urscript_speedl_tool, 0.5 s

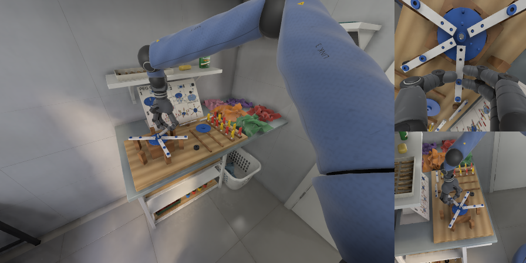R -167 408 604, 2 100 -2, -88 3 48, 9, tips 0 -17 159, 15 14 160, -15 14 160. Base. Head -10 35. Camera 515, 0 58 82, 100 0 0

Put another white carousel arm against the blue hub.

speedl(in_tool([0.000, 0.003, 0.018, 0.00, 0.00, 0.00]), a=5)
rq_move(255)
set_thumb([0.000, 0.000, 0.000])
set_index([0.000, 0.000, 0.000])
set_middle([0.000, 0.000, 0.000])
set_base([0.000, 0.000, 0.000])
set_head([0.00, 0.00])
